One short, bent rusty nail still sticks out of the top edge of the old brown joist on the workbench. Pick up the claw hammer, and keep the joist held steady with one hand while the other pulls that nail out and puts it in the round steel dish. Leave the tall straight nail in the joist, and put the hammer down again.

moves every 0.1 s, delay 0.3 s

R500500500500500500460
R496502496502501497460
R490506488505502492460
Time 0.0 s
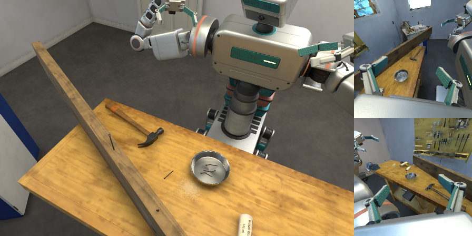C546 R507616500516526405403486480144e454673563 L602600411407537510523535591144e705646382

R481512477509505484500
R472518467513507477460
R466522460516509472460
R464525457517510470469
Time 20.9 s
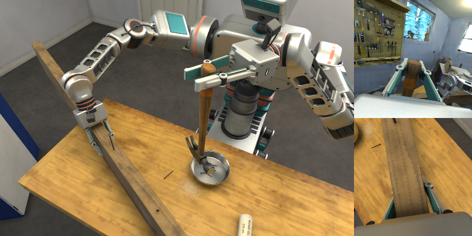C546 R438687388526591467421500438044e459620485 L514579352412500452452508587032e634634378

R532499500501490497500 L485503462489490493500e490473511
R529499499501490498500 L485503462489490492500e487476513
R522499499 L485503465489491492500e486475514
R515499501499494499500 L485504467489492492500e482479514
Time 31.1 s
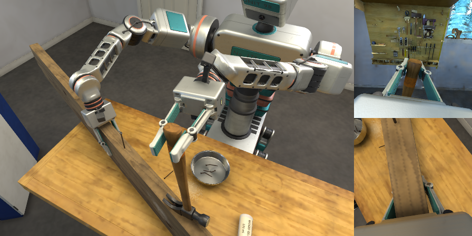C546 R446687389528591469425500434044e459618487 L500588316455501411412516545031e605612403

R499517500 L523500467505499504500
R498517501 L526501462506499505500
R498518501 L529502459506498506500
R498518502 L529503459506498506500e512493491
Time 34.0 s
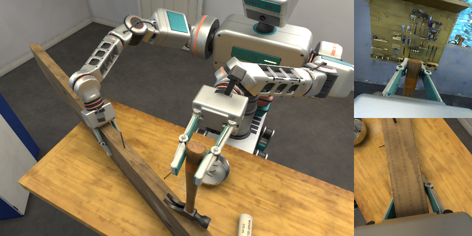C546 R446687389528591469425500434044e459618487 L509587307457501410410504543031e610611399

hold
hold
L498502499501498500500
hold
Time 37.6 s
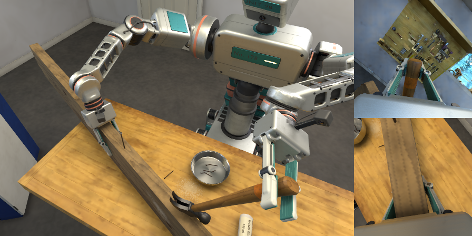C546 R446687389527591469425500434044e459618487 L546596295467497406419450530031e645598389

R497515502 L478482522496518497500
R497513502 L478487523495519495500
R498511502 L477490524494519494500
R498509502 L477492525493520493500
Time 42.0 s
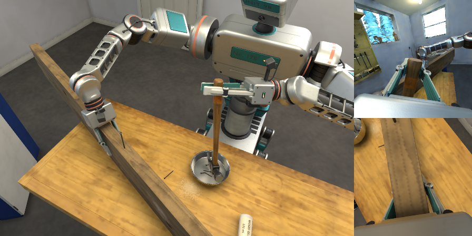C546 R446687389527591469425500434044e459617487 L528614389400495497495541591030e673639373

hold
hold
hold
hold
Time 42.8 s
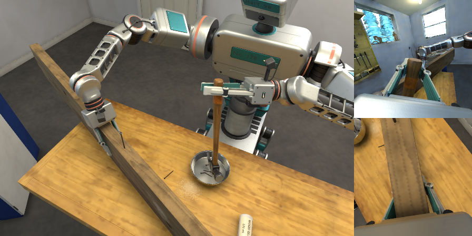C546 R446687389527591469425500434044e459617487 L528614389400495497495541591030e673639373

hold
hold
hold
hold
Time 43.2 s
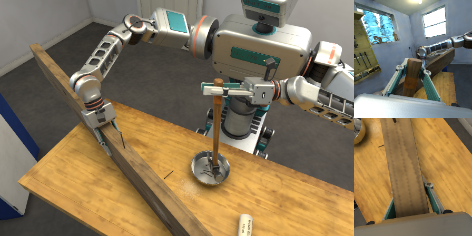C546 R446687389527591469425500434044e459617487 L528614389400495497495541591030e673639373

hold
hold
hold
hold
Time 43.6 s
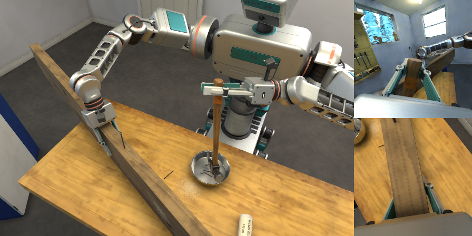C546 R446687389527591469425500434044e459617487 L528614389400495497495541591030e673639373

hold
hold
hold
hold
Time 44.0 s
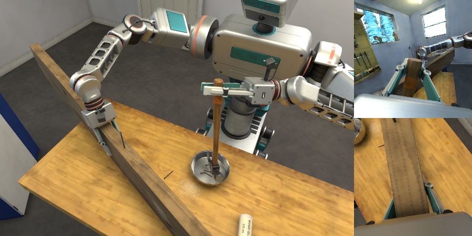C546 R446687389527591469425500434044e459617487 L528614389400495497495541591030e673639373

hold
hold
hold
hold
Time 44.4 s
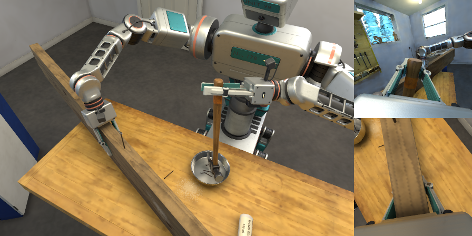C546 R446687389527591469425500434044e459617487 L528614389400495497495541591030e673639373

hold
hold
hold
hold
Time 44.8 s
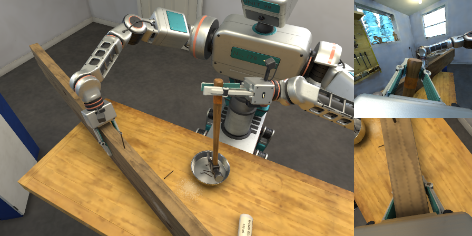C546 R446687389527591469425500434044e459617487 L528614389400495497495541591030e673639373

hold
hold
hold
hold
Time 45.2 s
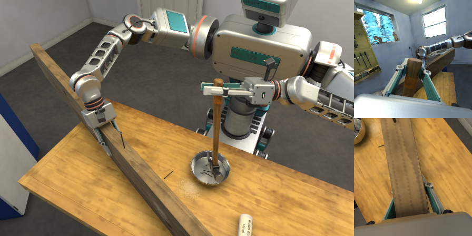C546 R446687389527591469425500434044e459617487 L528614389400495497495541591030e673639373

hold
hold
hold
hold
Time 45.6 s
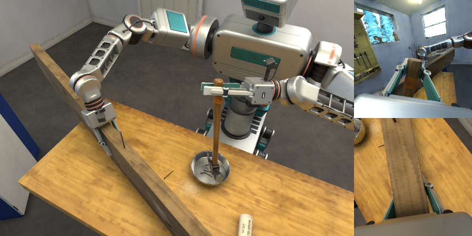C546 R446687389527591469425500434044e459617487 L528614389400495497495541591030e673639373

hold
hold
hold
hold
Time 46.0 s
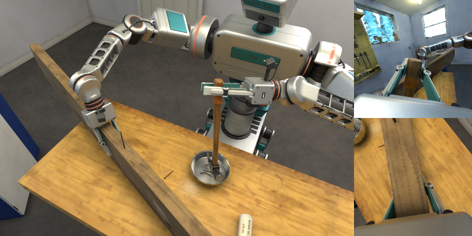C546 R446687389527591469425500434044e459617487 L528614389400495497495541591030e673639373

hold
hold
hold
hold
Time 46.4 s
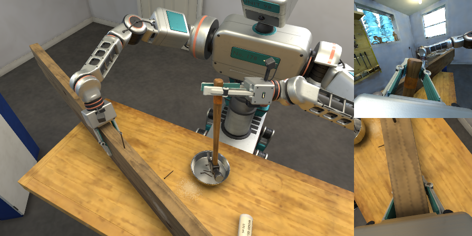C546 R446687389527591469425500434044e459617487 L528614389400495497495541591030e673639373

hold
hold
hold
hold
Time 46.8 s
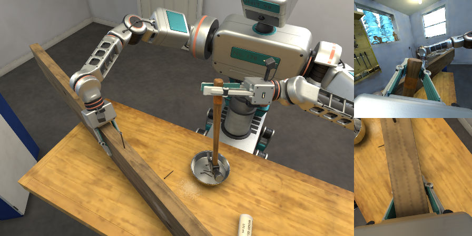C546 R446687389527591469425500434044e459617487 L528614389400495497495541591030e673639373

hold
hold
hold
hold
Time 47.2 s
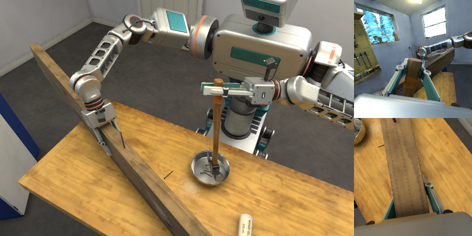C546 R446687389527591469425500434044e459617487 L528614389400495497495541591030e673639373

hold
hold
hold
hold
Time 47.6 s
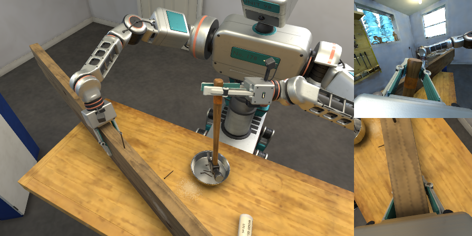C546 R446687389527591469425500434044e459617487 L528614389400495497495541591030e673639373

hold
L500504505496500499500
L500509509494500499500e495513499
L499514512493500499500
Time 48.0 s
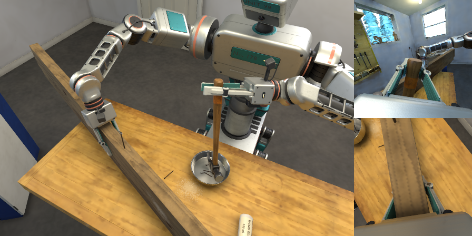C546 R446687389527591469425500434044e459617487 L528614389400495497495541591030e673639373

L499516513493500500500e491530498
L499516513493500500500e491529499
L499515513493500500500e492525500
L499513512494500500500e495519500
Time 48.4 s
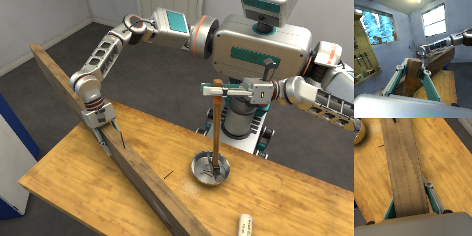C546 R446687389527591469425500434044e459617487 L528617392400496496495544589030e672645373

L499512511494501500500
L499512510494501499500
L499511509494500499500e496514501
L499510509494500499500e495515501
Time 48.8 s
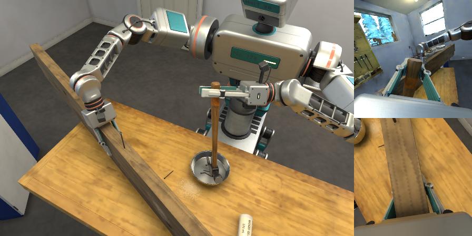C546 R446687389527591469425500434044e459617487 L528622396400495497495549587030e669653373

L500510509494500499500
L500509508494500500500
L500509508494500500500e496514502
L499506506e498511501
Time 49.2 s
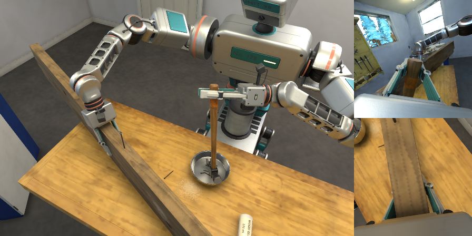C546 R446687389527591469425500434044e459617487 L528626399400496497495552585030e668658373

Le498506501
hold
hold
hold
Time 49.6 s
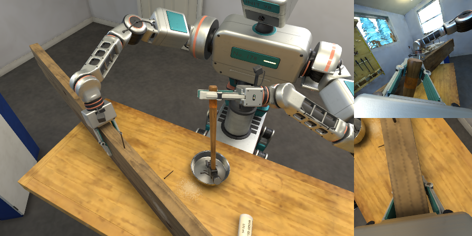C546 R446687389527591469425500434044e459617487 L527630401400495497495555583030e666663374

hold
L500499501496500499500
L500500501
hold
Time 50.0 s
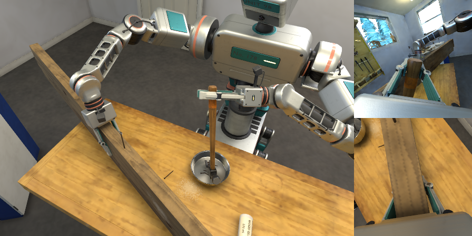C546 R446687389527591469425500434044e459617487 L527630401400495497495555583030e666663374

hold
hold
hold
hold
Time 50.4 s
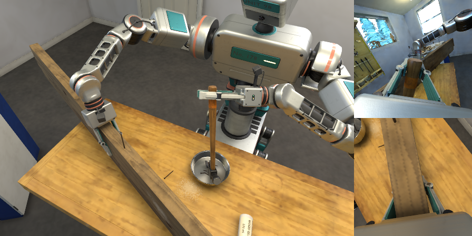C546 R446687389527591469425500434044e459617487 L527630401400496497495556583030e666663374

hold
R500500500500500500500
hold
hold
